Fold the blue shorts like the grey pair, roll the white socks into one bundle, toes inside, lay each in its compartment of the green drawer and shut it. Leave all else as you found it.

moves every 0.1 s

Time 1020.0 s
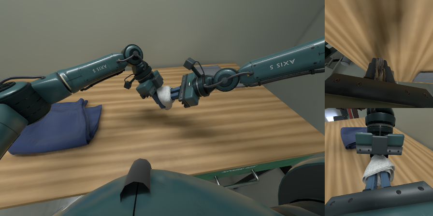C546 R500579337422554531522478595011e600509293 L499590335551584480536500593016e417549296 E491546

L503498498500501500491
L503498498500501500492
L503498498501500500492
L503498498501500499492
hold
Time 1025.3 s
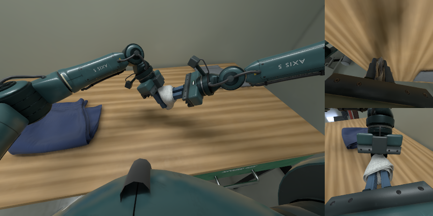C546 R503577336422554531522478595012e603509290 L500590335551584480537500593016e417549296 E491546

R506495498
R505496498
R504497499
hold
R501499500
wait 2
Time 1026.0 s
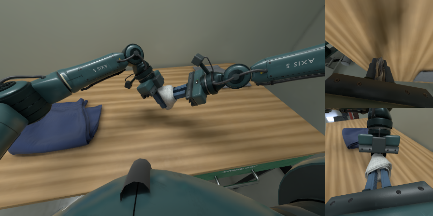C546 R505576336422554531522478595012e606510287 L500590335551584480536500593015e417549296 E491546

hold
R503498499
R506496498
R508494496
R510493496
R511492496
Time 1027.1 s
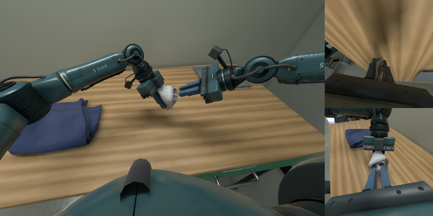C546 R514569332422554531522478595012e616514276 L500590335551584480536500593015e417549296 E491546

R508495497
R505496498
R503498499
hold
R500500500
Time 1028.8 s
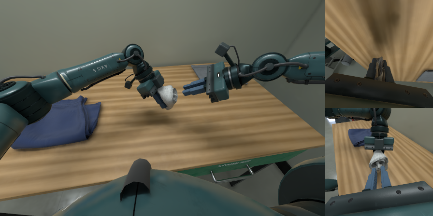C546 R517567331422554531522478595012e618516273 L500590335551584480536500593015e417549296 E491546

B490496500
B490497500
B490497500
B491497500
B491496500
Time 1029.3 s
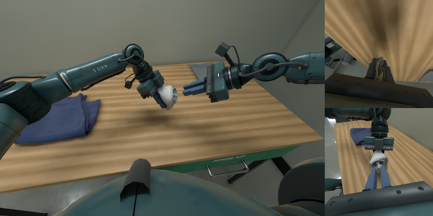C546 R517567331422554531522478595012e618516273 L500590335551584480536500593015e417549296 E491546

B492497500
B492497500
B493498500
B494498500
B496498500
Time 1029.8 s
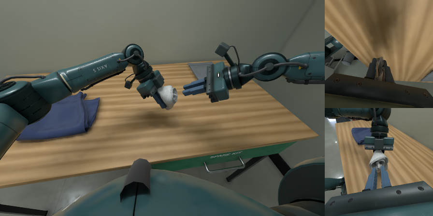C546 R517567331422554531522478595012e618516273 L500590335551584480536500593015e417549296 E491546

B497498500
hold
hold
B499500500
B498499500
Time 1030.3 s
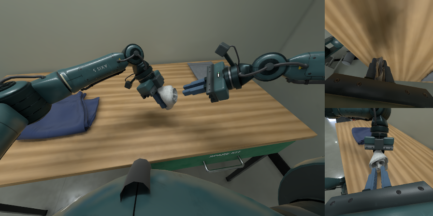C546 R517567331422554531522478595012e619516272 L500590335551584480536500593015e417549296 E491546

B496499500
B495498500
B494498500
B493497500
B492497500
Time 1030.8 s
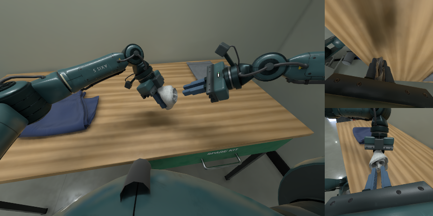C546 R517567331422554531522478595012e619516272 L500590335551584480536500593015e417549296 E491546

B491497500
B491497500
B491497500
B490496500
B490496500
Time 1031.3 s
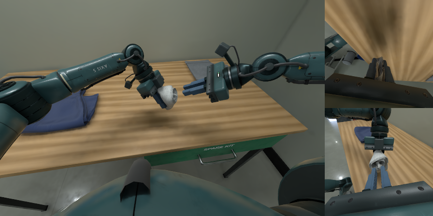C546 R517567331422554531522478595012e619516272 L500590335551584480536500593015e417549296 E491546

B490496500
B491497500
B492497500
B492497500
B493497500
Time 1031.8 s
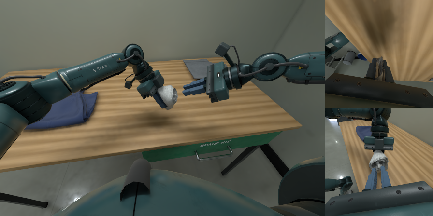C546 R517567331422554531522478595012e618516273 L500590335551584480536500593015e417549296 E491546

B494498500
L500500500 B495498500
B496498500
B497499500
hold
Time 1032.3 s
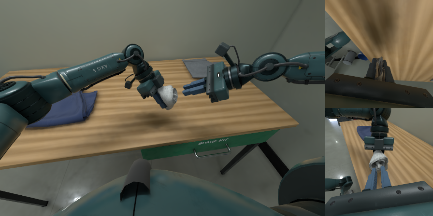C546 R517567331422554531522478595012e618516273 L500590335551584480536500593015e417549296 E491546

hold
B499499500
B497499500
B495498500
B494498500
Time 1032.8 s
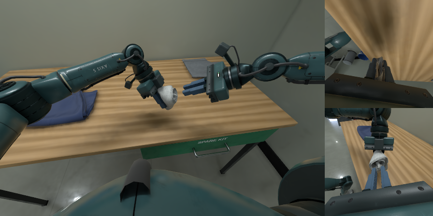C546 R517567331422554531522478595012e618516273 L500590335551584480536500593015e417549296 E491546

B493498500
B493497500
B492497500
B491497500
B490497500
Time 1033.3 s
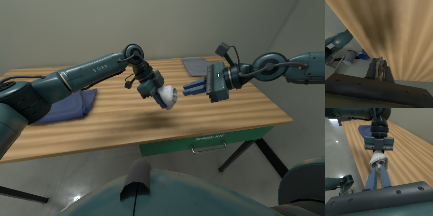C546 R517567331422554531522478595012e618516273 L500590335551584480536500593015e417549296 E491546

B490496501
B491496501
B491496500
B491496499
B491497500
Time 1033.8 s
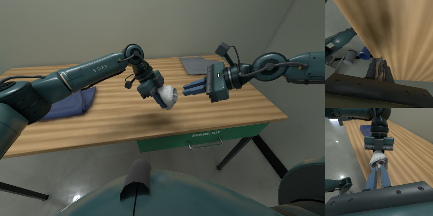C546 R517567331422554531522478595012e618516273 L500590335551584480536500593015e417549296 E491546

B491497500
B492497500
B494498500
B495498500
B496498500
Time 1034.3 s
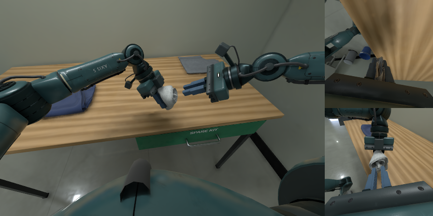C546 R517567331422554531522478595012e619516272 L500590335551584480536500593015e417549296 E491546

B497499500
hold
hold
B499499500
B497499500
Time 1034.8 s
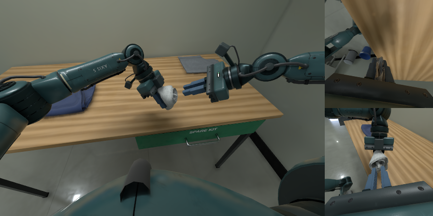C546 R517567331422554531522478595012e618516272 L500590335551584480536500593015e417549296 E491546

B496498500
B495498500
B493498500
B492498500
B492497500
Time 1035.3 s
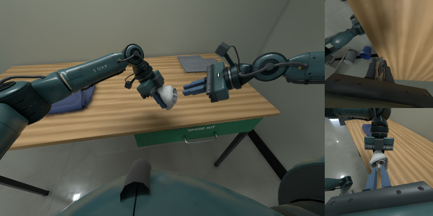C546 R517567331422554531522478595012e619516273 L500590335551584480536500593015e417549296 E491546

B492496500
B491496500
B490496500
B490497500
B490497500
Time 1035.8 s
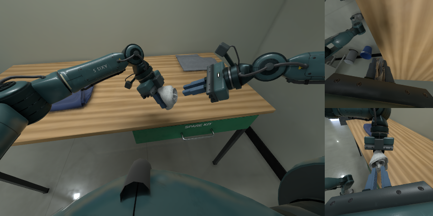C546 R517567331422554531522478595012e618516273 L500590335551584480536500593015e417549296 E491546

B490496500
B491496500
B492497500
B493498500
B493498500
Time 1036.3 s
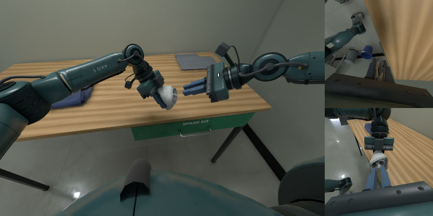C546 R517567331422554531522478595012e618516273 L500590335551584480536500593015e417549296 E491546

B494498500
B495498500
B497498500
hold
B499500500
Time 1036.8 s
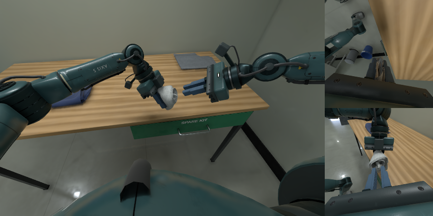C546 R517567331422554531522478595012e618516273 L500590335551584480536500593015e417549296 E491546

hold
B498499500
B496498500
B495498500
B494498500
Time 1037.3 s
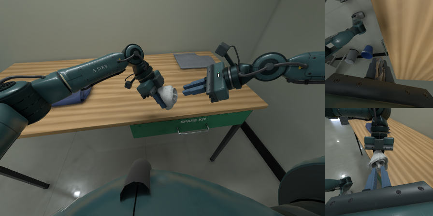C546 R517567331422554531522478595012e618516273 L500590335551584480536500593015e417549296 E491546

B493498500
B492497500
B491497500
B491496500
B491496500
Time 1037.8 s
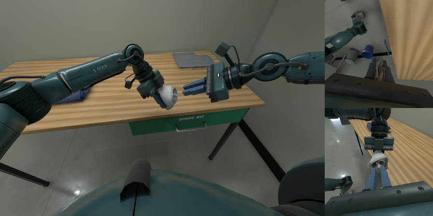C546 R517567331422554531522478595012e618516273 L500590335551584480536500593015e417549296 E491546

B490496500
B490497500
B490497500
B491497500
B492496500
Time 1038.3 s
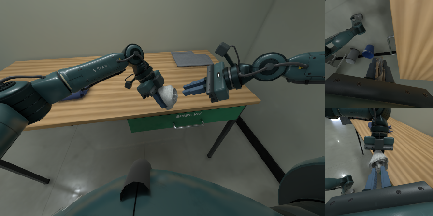C546 R517567331422554531522478595012e619516272 L500590335551584480536500593015e417549296 E491546

B492497500
B493497500
B494498500
B495498500
B496499500
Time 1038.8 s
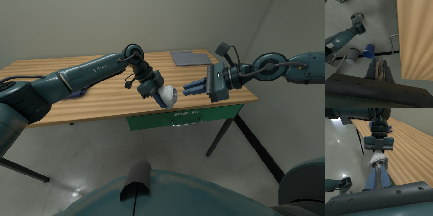C546 R517567331422554531522478595012e618516273 L500590335551584480536500593015e417549296 E491546

B497499500
hold
hold
B499499500
B497499501
B496499501
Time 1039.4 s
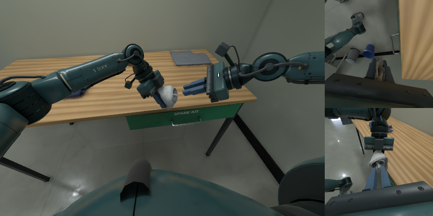C546 R517567331422554531522478595012e619516272 L500590335551584480536500593015e417549296 E491546

B494498500
B493497499
B493497500
B492497500
B491497500
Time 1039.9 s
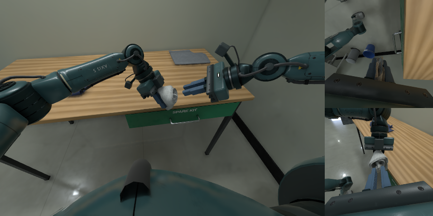C546 R517567331422554531522478595012e619516272 L500590335551584480536500593015e417549296 E491546

B490497500
B490496500
B490496500
B491496500
B491497500
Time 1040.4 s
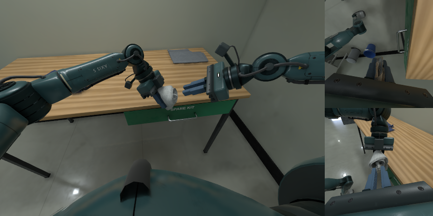C546 R517567331422554531522478595012e618516273 L500590335551584480536500593015e417549296 E491546

B491497500
B491497500
B492497500
B493497500
B495498500
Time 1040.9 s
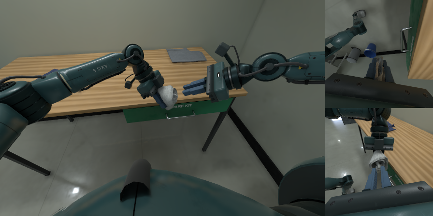C546 R517567331422554531522478595012e619516272 L500590335551584480536500593015e417549296 E491546

B496498500
B497499500
B498499500
hold
B499500500
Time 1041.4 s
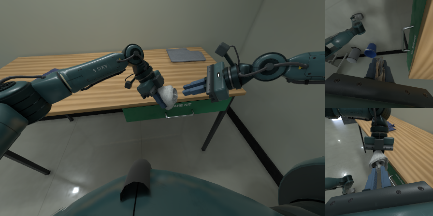C546 R517567331422554531522478595012e619516273 L500590335551584480536500593015e417549296 E491546

B498500500
B496499500
B495498500
B494497500
B493497500
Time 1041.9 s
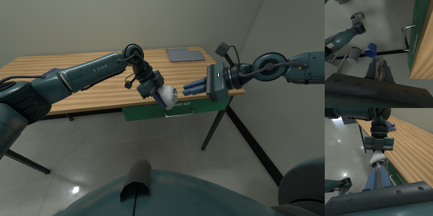C546 R517567331422554531522478595012e619516272 L500590335551584480536500593015e417549296 E491546

B492497500
B492497500
B491497500
B491497500
B490496500
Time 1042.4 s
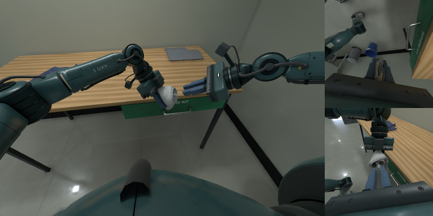C546 R517567331422554531522478595012e619516272 L500590335551584480536500593015e417549296 E491546

B490496500
B490496500
B491497500
B491497500
B492497500
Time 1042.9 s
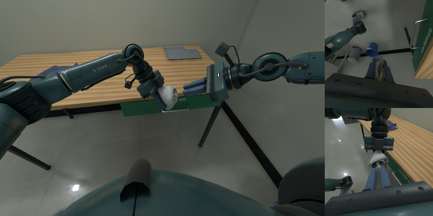C546 R517567331422554531522478595012e619516272 L500590335551584480536500593015e417549296 E491546

B493497500
B494497500
B494498500
B495499500
hold
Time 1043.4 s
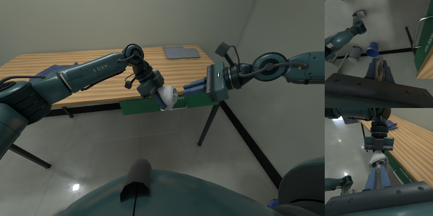C546 R517567331422554531522478595012e618516273 L500590335551584480536500593015e417549296 E491546

B499499500
hold
B498499500
B497499500
B495499500
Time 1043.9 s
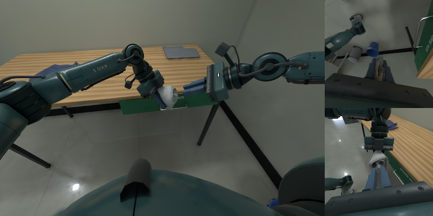C546 R517567331422554531522478595012e619516272 L500590335551584480536500593015e417549296 E491546

B494498500
B493497500
B492497500
B491497500
B490496501
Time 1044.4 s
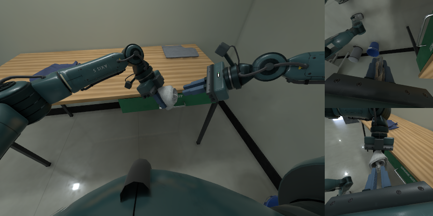C546 R517567331422554531522478595012e619516272 L500590335551584480536500593015e417549296 E491546

B490496501
B491496500
B491497499
B492497500
B493498500
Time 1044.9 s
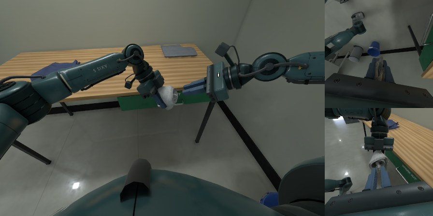C546 R517567331422554531522478595012e619516273 L500590335551584480536500593015e417549296 E491546

B494498500
B496498500
B497499500
hold
hold
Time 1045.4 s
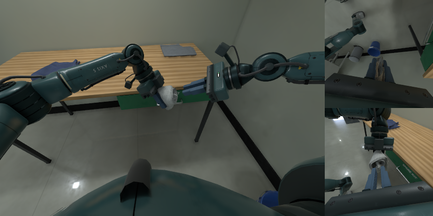C546 R517567331422554531522478595012e618516272 L500590335551584480536500593015e417549296 E491546

hold
hold
hold
R504498505500503502500 L496499499500500501500
R509495511499507505503 L491499497501500502500
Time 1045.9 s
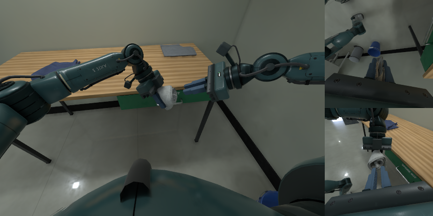C546 R518567332422553533526479594012e619516272 L499590334550584480536500593015e417549296 E491546

R514493516499510508500 L487498496501500502500
R517492519499511510500 L486498496501500502500
R520492521498513511500 L484497496501500503500
R523492522498514512500 L483497495501500503500
R524493521499514512500 L482497494501500503500
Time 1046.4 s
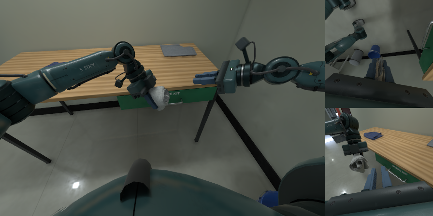C546 R529563343422538550550489586015e624524266 L490588332546587482536500593015e410547294 E491546

R524494521499514512504 L481497494501500504500
R525495520498514512500 L479496494501500504500
R526497519498513513505 L478496494502500504500
R525499518498513513500 L477496494502500504500
R525500516498513513500 L477496494501500504500
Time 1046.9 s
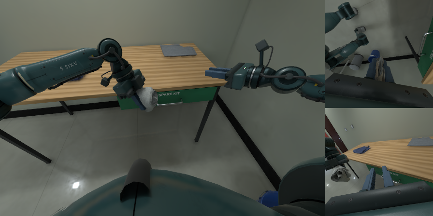C546 R542561352430523567570506571021e627534259 L479586328540591485536500593015e401544290 E491546

R525501516498513512500 L476496493501500504500
R526503515497513512503 L475496493502500505500
R524505514497512513500e502514493 L475495493502500505500
R523507512497512513500e501518492 L475495493501500504500
R523509512497512513500e500519493 L475496493501500504500
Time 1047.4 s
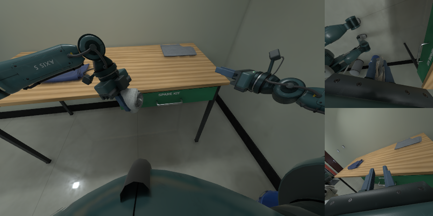C546 R555563360443512581581528552024e629542254 L465584325532594487536500593015e393541284 E491546

R522509511497511513504e500515495 L476495493502500505500
R520511510497511513500e499516497 L476496492502500505500
R519514510497511512500e499515498 L476496493502500504500
R517515509497510512500 L476496494501500504500
R516516507496510513503 L477496494501500504500
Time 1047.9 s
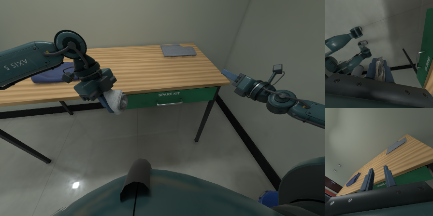C546 R566571365458505591580549534031e628552253 L453582321524596490536500593015e385538278 E491546

R514518507496510513500 L478496494502500504500
R512519506496509512500 L478496494502500504500
R510520506495509512500 L480496494501500504500
R508521506495509512503 L482497495501500504500
R504522505495508512500 L483497495501500503500
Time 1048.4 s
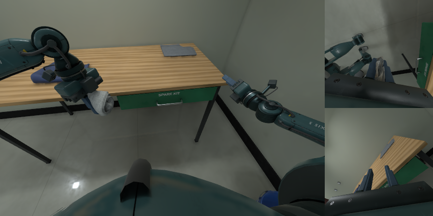C546 R571581368473504596570569516034e625563253 L442580318517598493536500593015e379537271 E491546

R502523504495508512500 L484497495501500503500
R500523504495508511500 L486497496501500503500
R497524504495507511503 L488498497501500502500
R494524504495506511500 L489498497501500502500
R492524503494506511500 L492499498
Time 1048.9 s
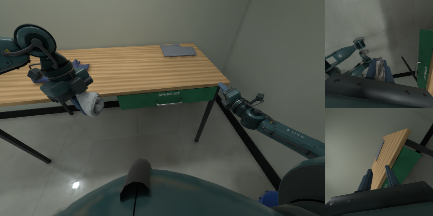C546 R570593370484509598557582502037e620576254 L435579316514599495536500593015e376536267 E491546

R489524502494506511500 L496499499
R487524502494505511504
R484524501494504510500
R481523501494504509500 L500500500
R478523501494504510500
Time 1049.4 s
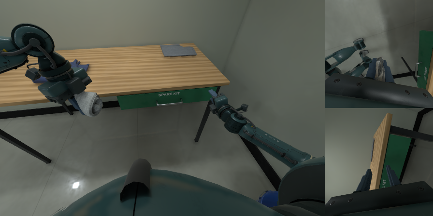C546 R560607371491518598538592487041e611588257 L434579316513599495536500593015e376536266 E491546

R477521500494504509503
R475521499493503509500
R472519499493502509500
R470519498493502508500
R469517498494502507503
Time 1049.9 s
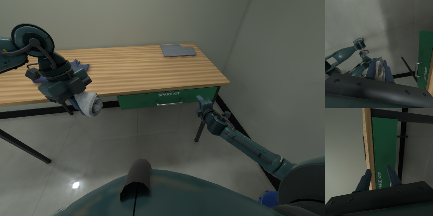C546 R545618370493529596522594474047e600598260 L434579316513599495536500593015e376536266 E491546

R467516497493501507500
R465515496493500507500
R463514495494500507500
R463512494494500506503
R467509494494500505500
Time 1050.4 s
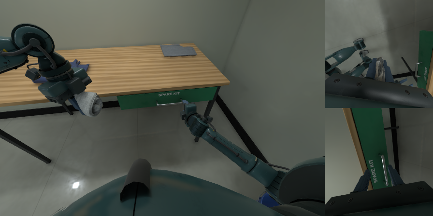C546 R526625368489538592510592463050e586605264 L434579316513599495536500593015e376536266 E491546

R472507495495500504500
R479504496497500503500
R485503497498499502500
R493502498
hold
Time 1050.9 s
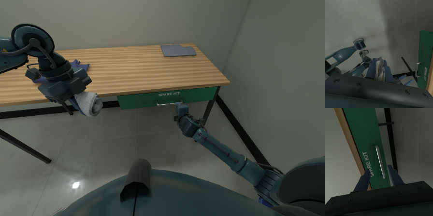C546 R518627366487542590506591458050e580608265 L434579316513599495536500593015e376536266 E491546

R500500500
hold
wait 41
R497504506502500500497
R493508513504500501494
R490511518506500501500
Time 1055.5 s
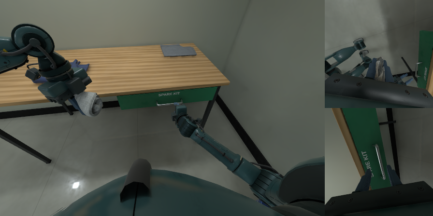C546 R516629370487538591506592462044e577608266 L434579316513599495536500593015e376536266 E491546

R490512522507500501500
R489514523508500501500
R489514523507500502494
R491512521506500501500
R493509519504500501500e482498511
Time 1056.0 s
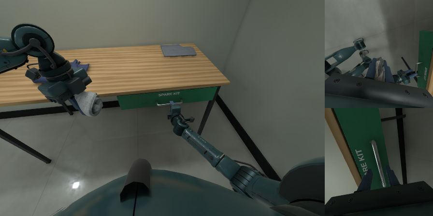C546 R510637381486527595504596474038e564610269 L434579316513599495536500593015e376536266 E491546

R496507516
R497505515
R498504514
R498503513
R499502512
